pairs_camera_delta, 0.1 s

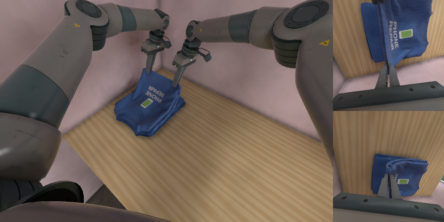R 46 -141 730, -28 62 73, -62 47 -63, 6. L -102 -234 807, -28 63 73, -60 47 -64, 7. Base. Head 15 50. Camera 642, 0 -64 -77

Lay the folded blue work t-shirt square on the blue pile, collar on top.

R: position x=+5 y=+8 z=+21 rotation rx=+0.7 ry=+0.6 rz=-0.6 grip=-1 | L: position x=+6 y=+8 z=+22 rotation rx=+0.9 ry=+1.0 rz=+0.4 grip=-1 | base forward=+0 left=+0 turn_left=+0.0
